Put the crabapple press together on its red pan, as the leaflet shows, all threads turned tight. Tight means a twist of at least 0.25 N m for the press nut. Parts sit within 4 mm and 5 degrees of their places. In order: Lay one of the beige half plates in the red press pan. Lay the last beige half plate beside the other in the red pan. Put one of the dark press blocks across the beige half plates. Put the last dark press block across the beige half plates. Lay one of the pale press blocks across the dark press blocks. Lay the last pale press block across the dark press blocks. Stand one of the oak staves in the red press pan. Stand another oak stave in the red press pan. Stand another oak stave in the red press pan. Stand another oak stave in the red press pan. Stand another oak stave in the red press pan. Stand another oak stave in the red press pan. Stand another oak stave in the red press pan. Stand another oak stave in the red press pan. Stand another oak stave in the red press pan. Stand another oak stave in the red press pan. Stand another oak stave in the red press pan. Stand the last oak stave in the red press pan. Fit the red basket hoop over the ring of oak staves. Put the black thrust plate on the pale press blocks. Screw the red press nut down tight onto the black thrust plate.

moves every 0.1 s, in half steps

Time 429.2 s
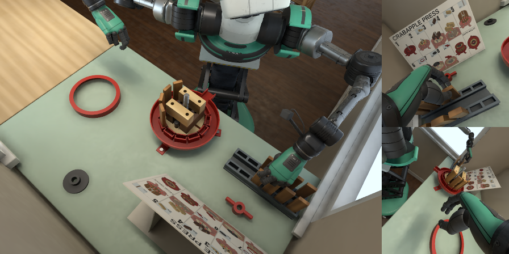C560 R445676436500600499576499435021t515528624i523564625m506565626r490540566l478539560e442679511 L570692317484598513563500578010t515467625i524442626m507442626r491460565l479461560e648652392

Lt501489497i499502499m499505498r500500499l500499498
Lt502483494i499504497m499507496r500500497l500500497
Lt502483494i499507497m500508496l501500497
L501496502t501484494i499508497m500509496r499500497l501500497
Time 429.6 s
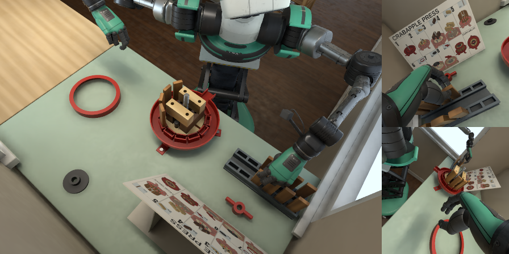C560 R445676436500600499576499435021t515528624i523564625m506565626r490540566l478539560e442679511 L570692317484598513563500578007t516464624i524441625m507442625r491460563l479461557e648653392

L501480502t501485495r499500497
L499462506m499509496l500500498
L487444525500498500500r500499497l500500498
L475434549501496502500e509468518
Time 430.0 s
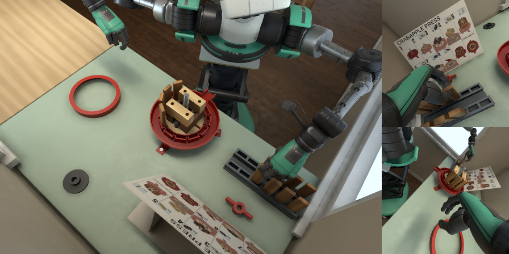C560 R445676436500600499576499435021t515528624i523564625m506565626r490540566l478539560e442679511 L568683320483598513562500579007t515464624i524442625m507443625r490459559l479461554e648650393

L464444578501490502500i498507498r500499497l500499498e515462524
L455462597501486502500e521464529
L449474606503484501500e516464528
L446474605504482502500r500499499l500499499e506462525
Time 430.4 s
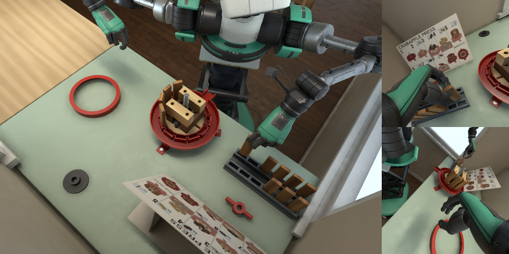C560 R445676436500600499576499435021t515528624i523564625m506565626r490540566l478539560e442679511 L557674341480597512553501585007t515464624i523442625m507443625r490459557l478460552e652642399

L448472604504480502500
L449472606503478501500
L447474607503478501500
L444476605502478499500
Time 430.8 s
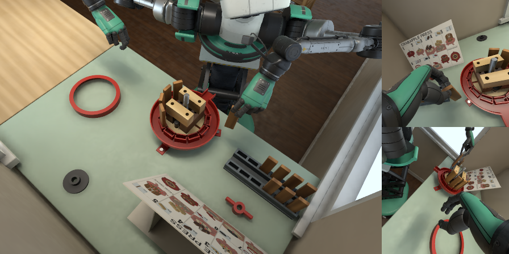C560 R445676436500600499576499435021t515528624i523564625m506565626r490540566l478539560e442679511 L546668364478597510539500592007t515464624i523442625m507443625r490458557l478459551e649633403

L439480601502478499500e446454501
L432486598501478497500e431464489
L423494592501480497500e411464488
L414506581499482498500e396466490
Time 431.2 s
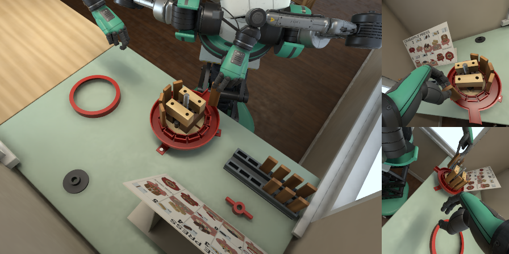C560 R445676436500600499576499435021t515528624i523564625m506565626r490540566l478539560e442679511 L530666384479598506524500597007t515464624i523442625m507443625r490458557l478459551e634624402

L410516567499484498500e388476491
L413522553499488498500
L435518536500494500500
L463510524
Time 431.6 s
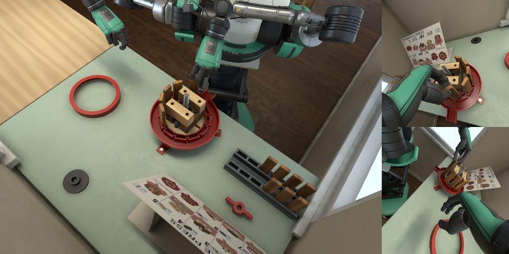C560 R444676436501600499576499435021t515528624i523564625m506565626r490540566l478539560e442679511 L513670395480598503517500599007t515464624i523442625m507443625r490458557l478459551e613619402

L486504511501498502500
L496500505
hold
L498500501
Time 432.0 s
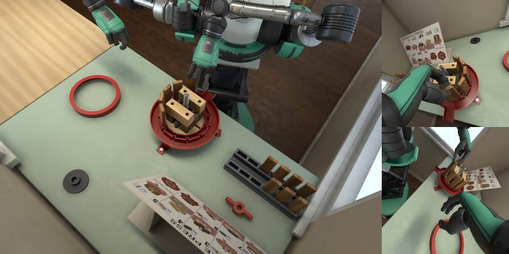C560 R445676436500600499576499435021t515528624i523564625m506565626r490540566l478539560e442679511 L512670396479598503516500599007t515464624i523442625m507443625r490458557l478459551e610619402

Lt500484495r500499499l500499499
hold
hold
L497504495500504500500
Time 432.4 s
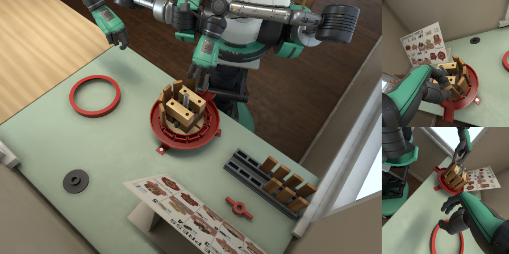C560 R445676436500600499576499435021t515528624i523564625m506565626r490540566l478539560e442679511 L512671396479598503516500599007t515464625i523442625m507443625r490457556l478458551e610619402

L491508489498508501500
L492510491
L498512497
L501518502
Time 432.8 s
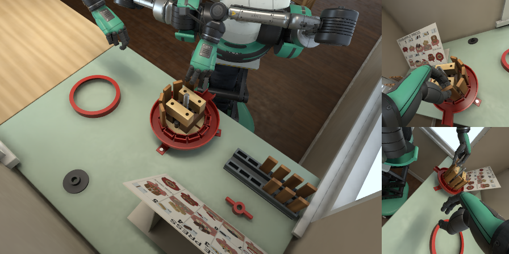C560 R445676436500600499576499435021t515528624i523564625m506565626r490540566l478539560e442679511 L511673394479598503519501598007t515464625i523442625m507443625r490457556l478458551e609620401

L501518502
L500512500
hold
hold
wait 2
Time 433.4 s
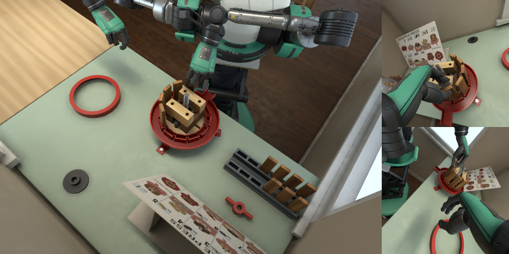C560 R445676436500600499576499435021t515528624i523564625m506565626r490540566l478539560e442679511 L511676394479598503519501598007t515464625i523442625m507443625r490457556l478458551e609621400

L500514500
L500526500t500488496i499505498m499506497
L500520500t500496499i500502499m500502499
Lt500501500i500499500m500499500
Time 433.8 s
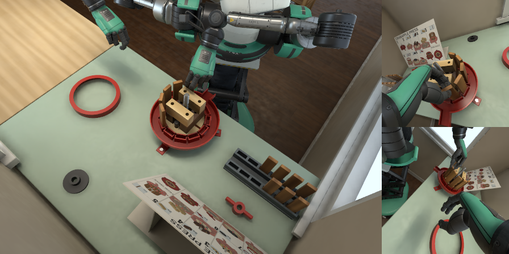C560 R445676436500600499576499435021t515528624i523564625m506565626r490540566l478539560e442679511 L510679394479598503519501598008t515464625i523441625m506442625r490457556l478458551e608622399

L501502502t500501500i500499500m500499500
Lt500502500i500498500m500498500
Lt500502500i500497500m500498500
Lt500506500i500494500m500494500r500501501l500501501
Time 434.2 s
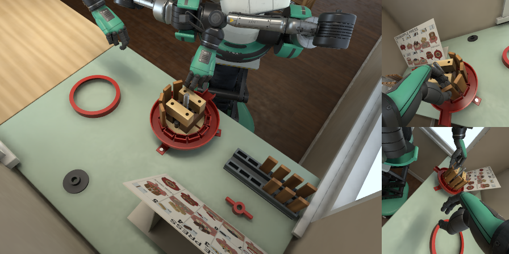C560 R445676436500600499576499435021t515528624i523564625m506565626r490540566l478539560e442679511 L511679394479598503519501598013t515467625i523439625m506440626r490457556l478458551e608622399

Lt500505500i500496500r500501502l501503503
Lr500502506l501502505
Lt500501500r500501504l501501503
L500496500r500502504l500499504
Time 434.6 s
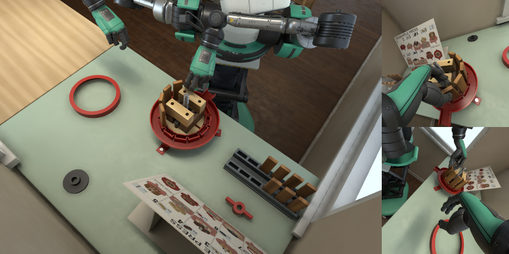C560 R445676436500600499576499435021t515528624i523564625m506565626r490540566l478539560e442679511 L511679394479598503519501598022t515472625i523435625m506435626r490459561l478460555e608622399

L500480500r500502503l500500503e504492507
L506462494t500501500i500498501m500498500r500501503l500500503e513490509
L532462468501506497500i500498500e544500498
L562472437500510496500r500500502
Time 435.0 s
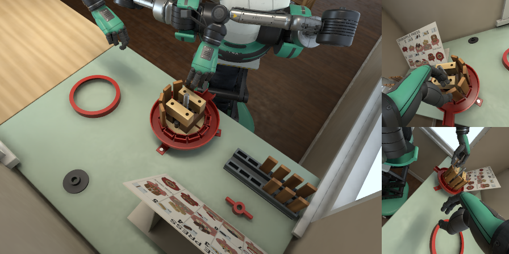C560 R444676436501600499576499435021t515528624i523564625m506565626r490540566l478539560e442679511 L513673392480598504521501598024t515473625i523434626m506433626r490461564l478460558e613621400

L579482416498514494500r500499502l501500501
L585488410497518492500
L585496410497520492500l500501501e588540493
L584504413497522492500e583542499
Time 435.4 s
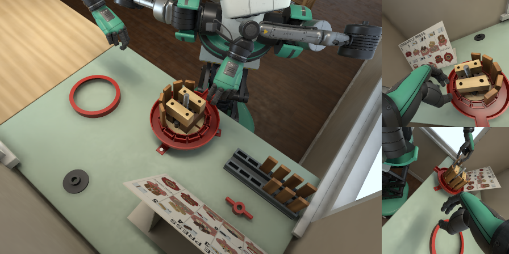C560 R445676436501600499576499435021t515528624i523564625m506565626r490540566l478539560e442679511 L529671375484599505531501595025t515473625i523433625m506433626r490460566l479460559e632629397

L584508413496522490500e574544500
L586512412496522490500e565548501
L586514412496522490500e558544506
L583520411496522490500e549542507
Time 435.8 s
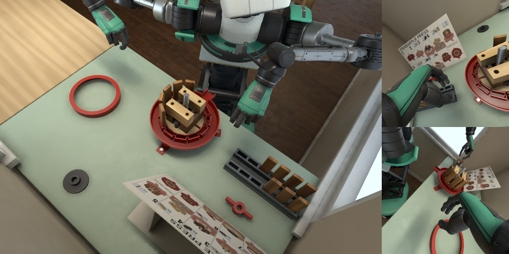C560 R445676436501600499576499435021t515528624i523564625m506565626r490540566l478539560e442679511 L551674354492600505548499588025t515473625i523433625m506433626r490460566l478461560e647639397

L583518411495520492500e540536507
L583518414495520492500e531536504
L580516418494518494500e527532504
L573518425495514496500e519524504
